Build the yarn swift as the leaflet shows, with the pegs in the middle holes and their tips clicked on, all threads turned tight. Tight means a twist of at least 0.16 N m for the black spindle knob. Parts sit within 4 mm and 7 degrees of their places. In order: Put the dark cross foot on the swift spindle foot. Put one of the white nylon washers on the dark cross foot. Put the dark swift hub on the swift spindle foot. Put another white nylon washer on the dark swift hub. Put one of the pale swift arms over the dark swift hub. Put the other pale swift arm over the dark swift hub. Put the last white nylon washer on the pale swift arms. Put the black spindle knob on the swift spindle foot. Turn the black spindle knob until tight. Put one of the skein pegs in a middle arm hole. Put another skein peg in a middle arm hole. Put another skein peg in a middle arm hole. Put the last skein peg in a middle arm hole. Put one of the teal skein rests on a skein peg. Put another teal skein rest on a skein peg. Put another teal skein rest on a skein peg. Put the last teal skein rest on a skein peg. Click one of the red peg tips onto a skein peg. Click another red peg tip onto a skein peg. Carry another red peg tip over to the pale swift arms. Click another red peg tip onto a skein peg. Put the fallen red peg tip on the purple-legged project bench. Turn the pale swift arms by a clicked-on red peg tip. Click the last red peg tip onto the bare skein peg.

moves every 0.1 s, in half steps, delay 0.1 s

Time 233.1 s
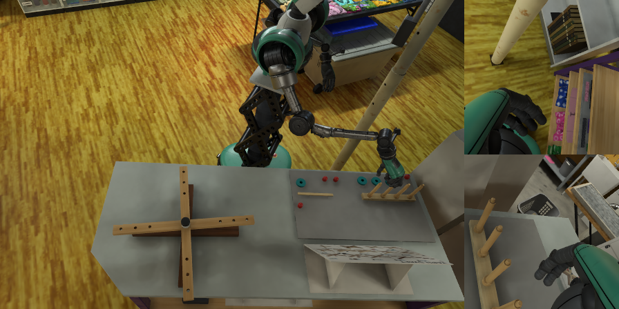C554 R691767417500600500571500429048t515515624i523578625m506578626r490541566l478540560e600742469 L667788585472541413430430490052t515487624i521420625m504419625r488420621l473417610e587735661

R502552506t500505500i500495500m500495500
R504582507m500495500
R504594505t500504500i500495500m500495500
R503600503t500504500i500496500
R500594503t500502500i500499500
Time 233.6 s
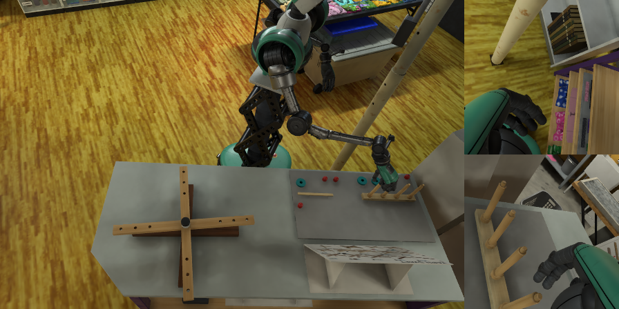C554 R692784418500600500571501429037t515520624i523572625m506572626r490541566l478540560e599746473 L667788585472541413430430490052t515487624i521420625m504419625r488420621l473417610e587735661

R498570501t501511498i500495499m500495498r500500498l501500498
R500546500t500501500i500499500m500499500r500499500l501500500
R500522500t501508498i500495499m500496498r500500498l500500499
R500508500t500496501i500502501m500502501r500500501l500500501
hold
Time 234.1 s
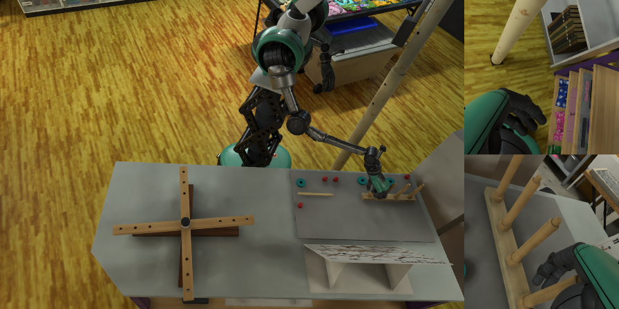C554 R692798418500600500571500429027t515526624i523569625m506568625r490540566l479539559e599747474 L667788585472541413430430490052t515487624i521420625m504419625r488420621l473417610e587735661

Rm500503501
R500498500500498500500t500501500i500497499m500498500
Rt500505500i500493500m500495500
R501498502i500494500
Rt500504500i500496500m500495500
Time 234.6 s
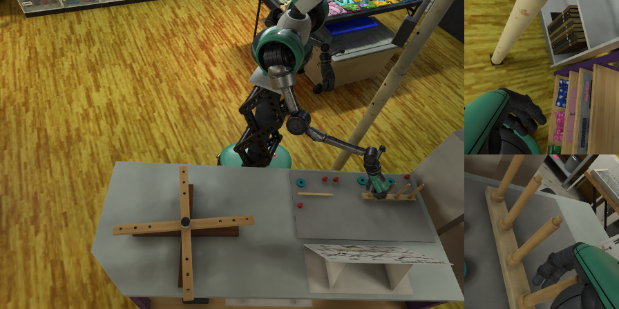C554 R692798418500600500571500430027t515525624i523567625m506568625r490540566l479540559e599747474 L667788585472541413430430490052t515487624i521420625m504419625r488420621l473417610e587735661

Rt500504500i500494500m500495500
R500498500t500504500i500494500m500495500
Ri500495500m500495500
Rt499504500i500496500m500495500
Rt499504500
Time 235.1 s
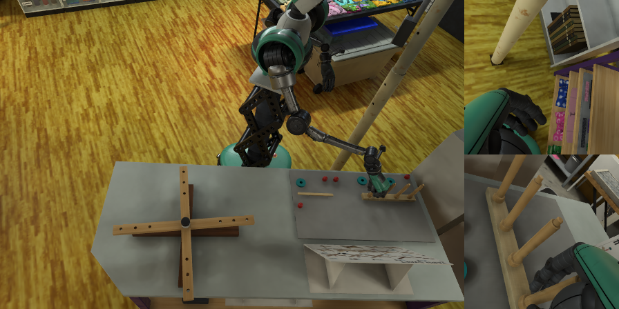C554 R692797418500600500571500430013t516532624i523559626m506560625r490540566l479540559e599747474 L667788585472541413430430490052t515487624i521420625m504419625r488420621l473417610e587735661

Rt500504500
Rt500503499i500497499m500498499
Rt501509497i499494498m500495498r500500498l500500498
Rt502515495i498492497m499492496r500500497
Rt502515494m499492496l501500497
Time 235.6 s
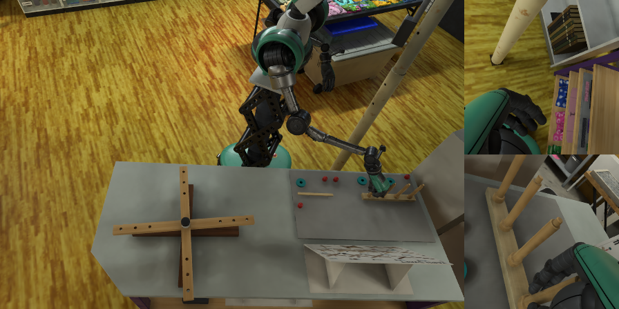C554 R692797418500600500571500430007t515535624i524555625m507557625r490540565l479540559e599747474 L667788585472541413430430490052t515487624i521420625m504419625r488420621l473417610e587735661

Rt501512496i499495498m499494497r500500497
Ri499494498r500500497l501501498
Rl500500498
R500496500r499500497l500500498
R500488500
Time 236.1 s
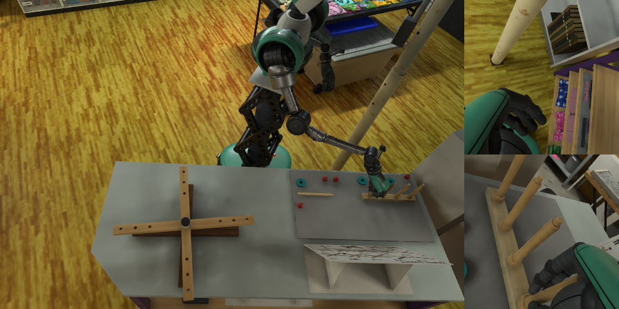C554 R692797418500600500571500430005t515536624i523555625m506557625r491540561l479540555e599747474 L667788585472541413430430490052t515487624i521420625m504419625r488420621l473417610e587735661

R500462500r500500497l500500498
R493438498500502500500
R463428488500510500500r500501498l500501498
R425436478500520500500i499494497m500493497l500501498
R396454469500526500500t501514495i499493497r500501499
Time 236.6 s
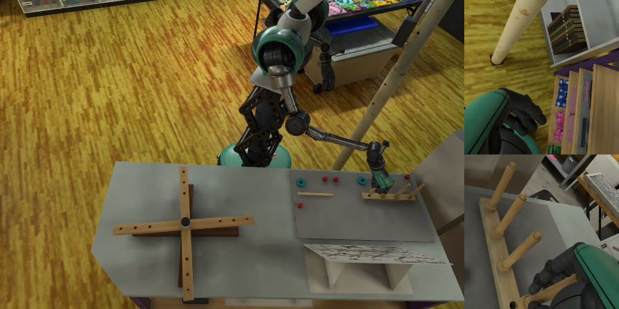C554 R688785417500600500568500427005t515536624i523555625m506557625r490541558l479540552e593748472 L667788585472541413430430490052t515487624i521420625m504419625r488420621l473417610e587735661

R382470465500530500500t501516494i499492497m500492496r500501499l500501499
R377478467501534502500t501517494i498492497m500491496
R377478472501534502500i498492497m500490495r499501499
R375478476501534502500r499501499
R374478483501534502500
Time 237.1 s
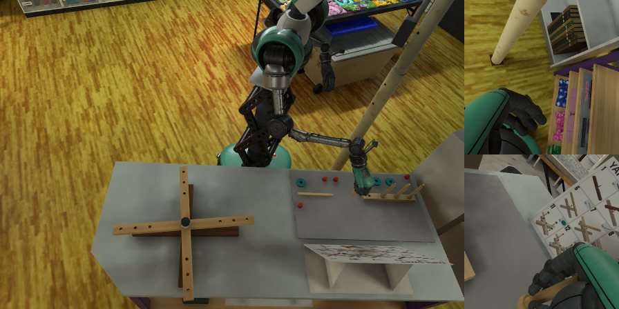C554 R661778409501600500548500412004t515536624i524554625m506557625r490542557l478542551e578753472 L667788585472541413430430490052t515487624i521420625m504419625r488420621l473417610e587735661

R372476488500536503500
R373476492500536503500
R377478496501536502500
R385480500500532500500
R412484500501526502500
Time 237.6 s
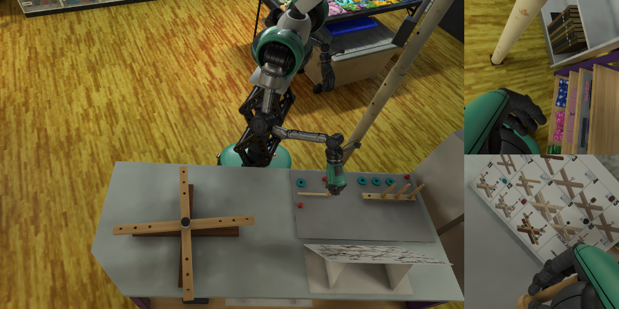C554 R626772406501600500517500401004t515536624i524554625m506557625r490542556l478542551e558757479 L667788585472541413430430490052t515487624i521420625m504419625r488420621l473417610e587735661

R441490499501518502500
R470496500
R489500499t500511497i499496499m500493497r500501499
hold
hold
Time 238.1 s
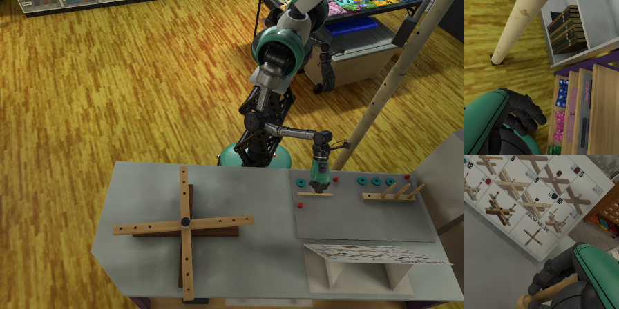C554 R616770406501600500507500400005t515536624i524554625m507557625r490543556l478542551e555757481 L667788585472541413430430490052t515487624i521420625m504419625r488420621l473417610e587735661

Rt500510497
Rt499508497i499497498m499494497 B500499495
Rt499507498i499497499m499495498 B501497485
Rt499506498i499498499 B501495473
Rt500508497i499497499m500494497 B501492462
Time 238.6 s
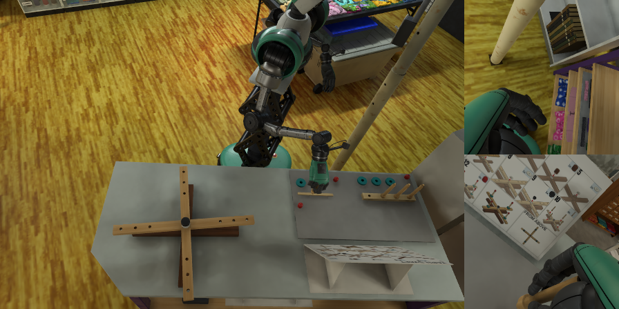C554 R611770405500600500504500400005t515535624i524554625m506557625r490543556l478542551e551757482 L667788582470541414429430492052t515487624i521420625m504419625r488420621l473417610e591735660

Rt500509497 B501490451
B502488442
Rt501511497i499496499m500493497 B502487434
Rt501512496m499492496 B502485428
Ri498495498 B501484422
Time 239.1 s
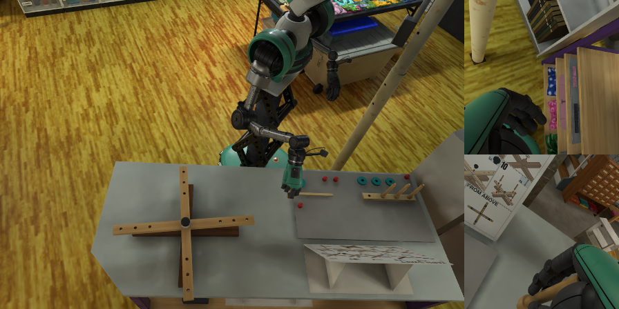C554 R578770398500600500484500401005t515536624i524554625m507557625r490543556l478542551e533757486 L668788561453541422429430505052t515487624i521420625m504419625r488420621l473417610e609735652

B501484418
Rt500510497m500493497 B501483416
R498498501 B502483416
Rt500512496m500492496 B502483417
B502484420
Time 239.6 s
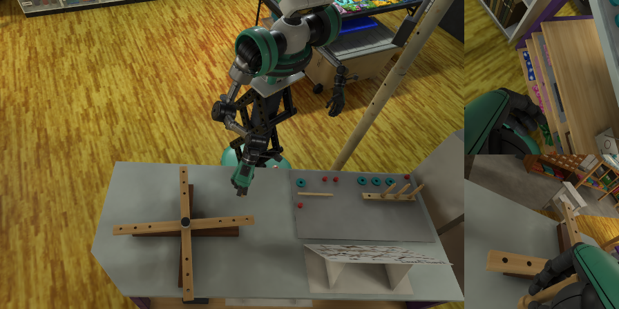C554 R528770400500600500457500410005t515536624i523554625m506557625r490543556l478542551e510757497 L660788531433541438434430526052t515487624i521420625m504419625r488420621l473417610e631735634

B502485424
B502486431
B501487438
B501489446
B501491455
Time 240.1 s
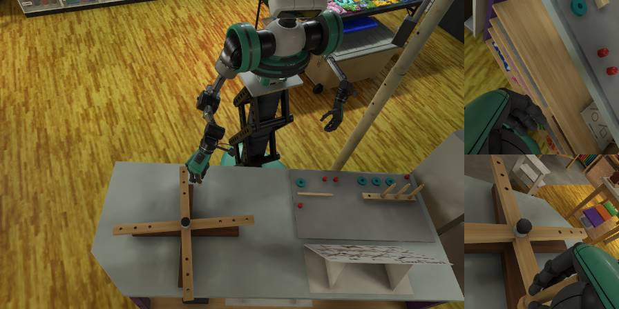C554 R487770414500600500436500423005t515536624i523554625m506557625r490543556l478542551e494757512 L648788507420541457442430541052t515487624i521420625m504419625r488420621l473417610e644735616

B501494467
B501496478
B501498489
hold
hold
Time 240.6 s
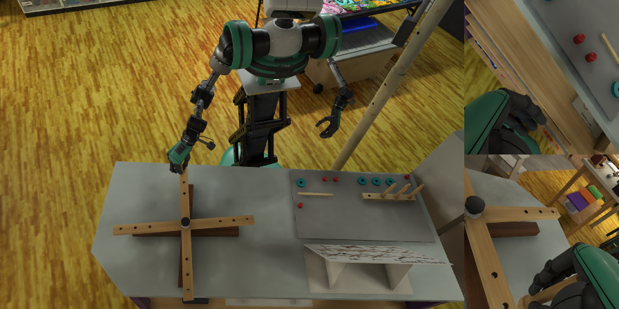C554 R473770421500600500429500430005t515536624i523554625m506557625r490543556l478542551e490757517 L642788500416541465446430546052t515487624i521420625m504419625r488420621l473417610e647735610

hold
hold
R509518495498498501500
R515534490494498502500
R513540491
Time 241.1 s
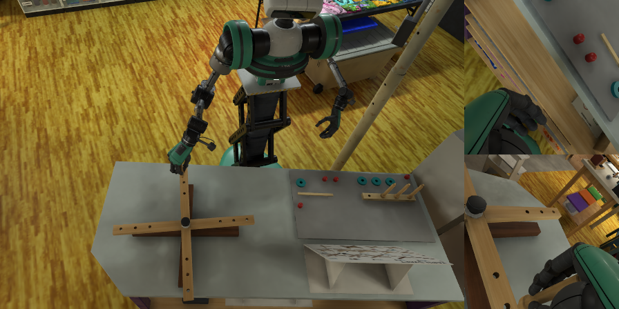C554 R475773420500600498430499429005t515536624i523554625m506557625r490543556l478542551e491758518 L642788500416541464446430546052t515487624i521420625m504419625r488420621l473417610e647735610

R506530495
R502518499
hold
hold
hold
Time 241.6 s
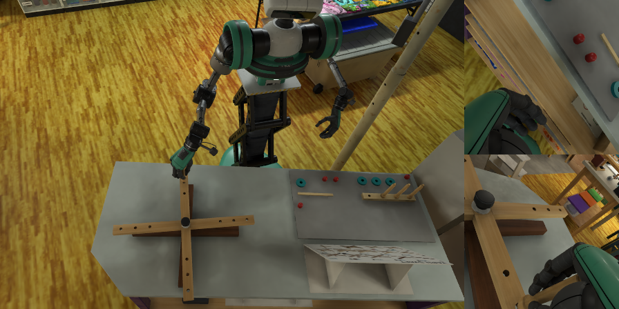C554 R475778419499600497430498429005t515536624i523554625m506557625r490543556l478542551e493758519 L642788500416541464446430546052t515487624i521420625m504419625r488420621l473417610e647735610

R500500500
R500504500
R498506501
R500508500
R498510501
R500512503496500498500
R498512504493500498500
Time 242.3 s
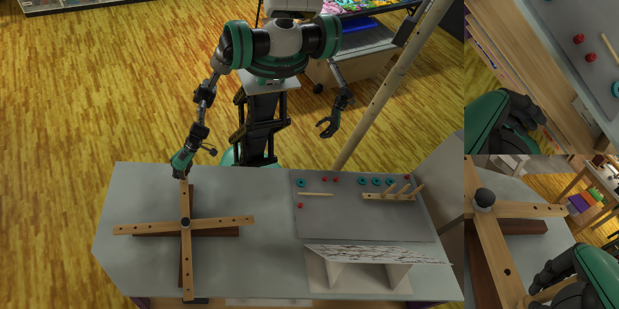C554 R475779419499600497430498429005t515536624i523554625m506557625r490543556l478542551e493759520 L642788500416541464446430546052t515487624i521420625m504419625r488420621l473417610e647735610

R501510504493500498500
R501510504494500500500
R500512506493500501500
R498512504493500501500
R498512504493500498500
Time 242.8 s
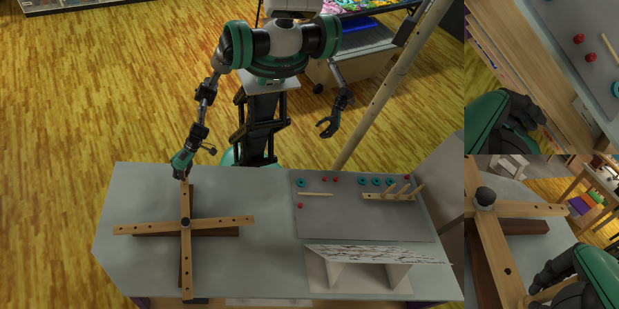C554 R475783420500600491430494429005t515536624i523554625m506556625r490543556l478542551e495759526 L642788500416541464446430546052t515487624i521420625m504419625r488420621l473417610e647735610

R500512503494500500500
R500512500497500500500
R502512499t500513495
R502514499t500515495m500491496
R500516500t500517494i499494498m500490495
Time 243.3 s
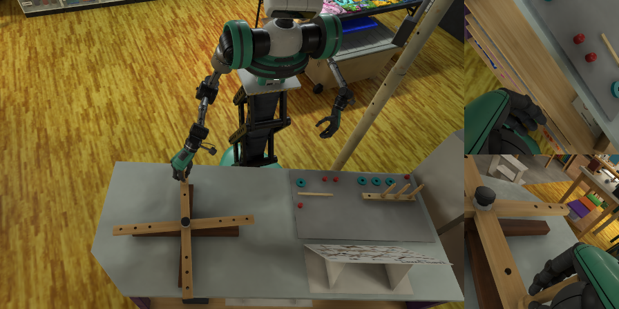C554 R475785421501599488430492429005t515536624i523554625m506557625r490543556l478542551e496760527 L642788500416541464446430546052t515487624i521420625m504419625r488420621l473417610e647735610

R499518498t500518494i499493498m500489495
R499518498
R502518499
R502520499t500516494i498495498m500491496
R502522499t500514495i498496498m500492496
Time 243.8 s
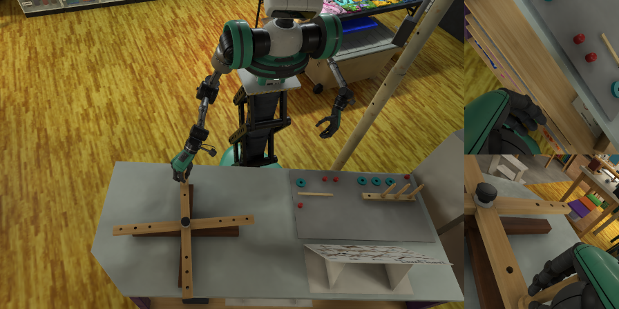C554 R475787420500599487430491429004t515536624i524553625m506557625r490543556l478542551e496760528 L642788500416541464446430546052t515487624i521420625m504419625r488420621l473417610e647735610

R500522497t500512496i499497499
R500520497t500511496m499493496
R502522499t500514495i499496498m499492496
R502524499t501515495i499495498m499492497
R497502497500500500500t502518493i499494497m499490496
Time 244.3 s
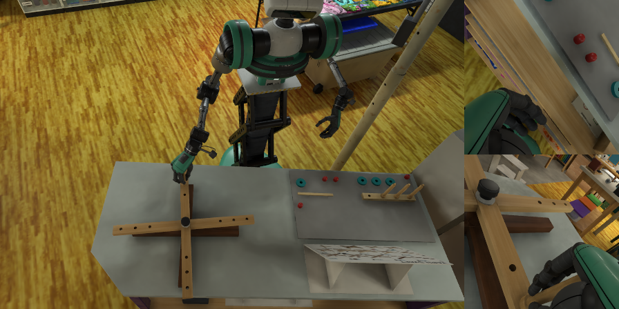C554 R475789420500599487430491429005t514535624i523554625m506557624r490543556l478542551e497760528 L642788500416541464446430546052t515487624i521420625m504419625r488420621l473417610e647735610

R499500498502500499500t502519493
hold
hold
hold
hold
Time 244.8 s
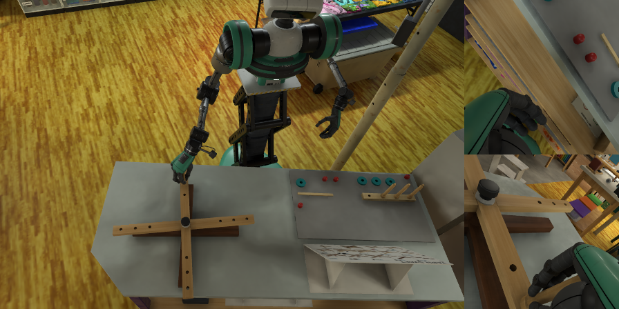C554 R475789420500599488430491429004t514536624i524552624m505556624r490543556l478542551e496760528 L642788500416541464446430546052t515487624i521420625m504419625r488420621l473417610e647735610

R500500500504500499500
R499496498507500499500
R500490497510500499500
R499484496511500501500t503518493m500489494
R499482496511500501500t502512496i499498500m500491496
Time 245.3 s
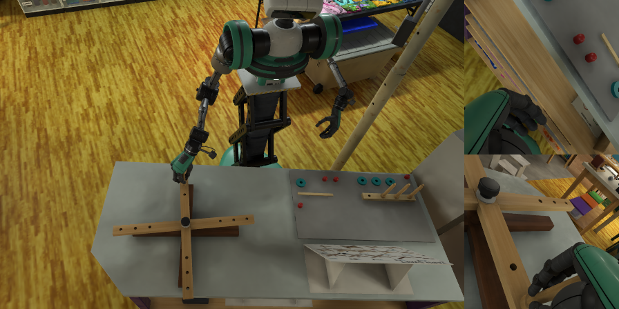C554 R475788420501600493430495429004t514536624i524553624m505557625r490543556l478542551e495760524 L642788500416541464446430546052t515487624i521420625m504419625r488420621l473417610e647735610

R502484496508500501500
R507490499506500500500i498497499
R514494501
R525498502t501511497m500492497
R538500501i499497499
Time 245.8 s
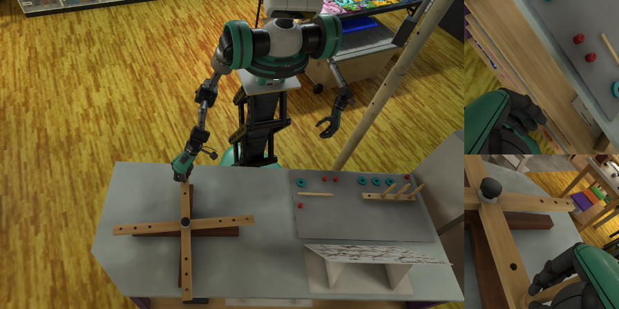C554 R477785420500600498430499429005t515536624i523554625m505557625r490543556l478542551e495759521 L642788500416541464446430546052t515487624i521420625m504419625r488420621l473417610e647735610

R552500499t501511496
R564500497
R571500490t499510497m501494497
R578498482t499510497
R583500473t498513496i499494498m500493497
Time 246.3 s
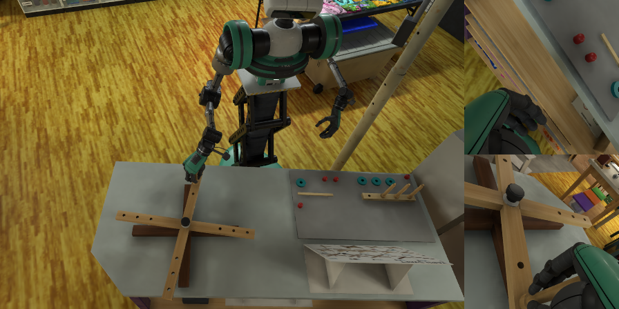C554 R490785419500600498430498429005t517536624i523555625m506556625r490543556l478542551e500761520 L642788500416541464446430546052t515487624i521420625m504419625r488420621l473417610e647735610

R585500463500500500500t498514495m499493496
R584500453e535498446
R582498444t498512495i499495498e524492436
R575498434e516484427
R567500428e521478423
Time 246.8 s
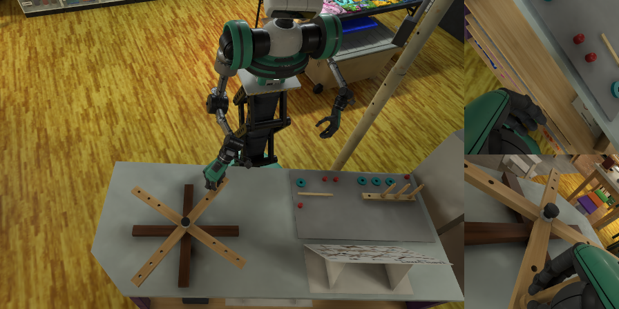C554 R511785410500600498429498429005t517536624i524555625m505556625r490543556l478542551e509761508 L642788500416541464446430546052t515487624i521420625m504419625r488420621l473417610e647735610

R557500423t498516494i498493497m500491496
R550500421t498518493e526468424
R539498420e515462423
R528498422e517460429
R518500426e524460439
